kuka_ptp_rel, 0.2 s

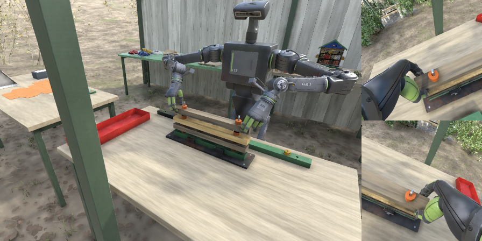R joints 70 58 -74 113 58 -60 65, 510 -178 959, -2 31 -95, 100 0 -2, 38, tips 14 20 124, 22 72 125, 5 73 125, -10 43 56, -22 42 51. L joints 75 61 -80 114 59 -56 66, 508 196 960, 0 -32 -95, -100 -1 1, 38, tips 13 -19 124, 20 -72 125, 5 -72 125, -10 -43 56, -22 -42 51. Torso joints 427. Base. Camera 1325 435 1399, -72 -53 -45, -59 81 0

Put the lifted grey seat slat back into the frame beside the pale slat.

R: PTP_REL {A1 -0.99, A2 -0.09, A3 -0.35, A4 -0.25, A5 -1.10, A6 0.92, A7 0.26}
R: GRIP(23.1)
L: PTP_REL {A1 -0.67, A2 -0.07, A3 -0.87, A4 -0.23, A5 -1.20, A6 1.14, A7 0.55}
L: GRIP(23.0)
